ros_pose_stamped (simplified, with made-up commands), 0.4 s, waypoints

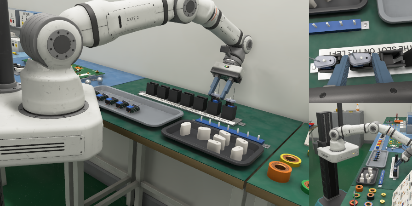R 621 225 882, -51 -35 -78, -58 82 1, 38. Base. Camera 97 -739 1212, 27 90 -33, 96 -26 7
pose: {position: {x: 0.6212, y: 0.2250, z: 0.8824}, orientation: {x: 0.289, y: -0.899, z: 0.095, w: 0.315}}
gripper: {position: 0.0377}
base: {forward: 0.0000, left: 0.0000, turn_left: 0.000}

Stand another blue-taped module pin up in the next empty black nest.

pose: {position: {x: 0.6215, y: 0.2251, z: 0.8779}, orientation: {x: 0.288, y: -0.898, z: 0.096, w: 0.318}}
gripper: {position: 0.0307}
